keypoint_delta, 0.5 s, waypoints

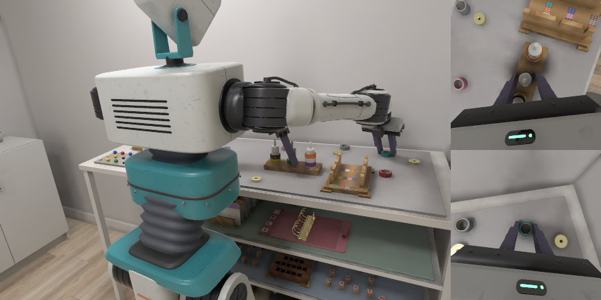R 581 449 1109, 36 87 34, 69 0 -73, 36. L 211 425 1054, 34 94 -1, -3 0 -100, 48. Base. Camera 476, -3 33 94, 100 9 0

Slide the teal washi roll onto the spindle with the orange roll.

R414434469484499503489499521 L500391527513498511497498511
